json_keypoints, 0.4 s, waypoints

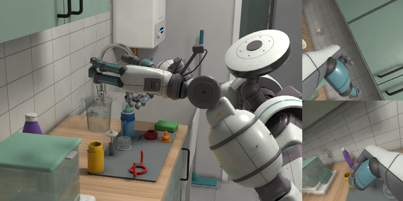R 621 42 230, 34 77 -55, 94 -34 10, 0, tips 22 44 151, 25 68 152, 9 54 91. L 691 469 479, 62 -77 15, -78 -62 3, 77, tips 21 -9 153, 30 -107 155, 6 -107 154. Base. Camera 658 1563 712, -6 -95 -29, -100 6 2
{"right": {"points": [581.0, -50.4, 295.2, 611.9, 45.0, 228.6, 630.6, 38.2, 230.6], "thumb": [22.5, 44.4, 150.9], "index": [25.3, 67.7, 151.9], "middle": [8.5, 54.5, 90.9]}, "left": {"points": [616.7, 561.7, 460.8, 652.7, 438.9, 480.8, 728.9, 499.2, 477.4], "thumb": [21.3, -9.1, 153.3], "index": [29.7, -106.6, 154.8], "middle": [5.9, -106.8, 154.5]}, "base": [0.0, 0.0, 0.000]}

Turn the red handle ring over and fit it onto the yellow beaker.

{"right": {"points": [570.7, -24.6, 264.4, 586.6, 53.1, 173.2, 615.5, 45.1, 176.3], "thumb": [20.8, 36.2, 153.5], "index": [22.8, 79.4, 155.2], "middle": [8.5, 54.5, 93.0]}, "left": {"points": [677.3, 439.7, 387.4, 659.8, 320.8, 435.7, 754.5, 343.6, 427.4], "thumb": [21.2, -8.5, 153.3], "index": [29.7, -106.8, 154.9], "middle": [5.9, -106.2, 154.4]}}
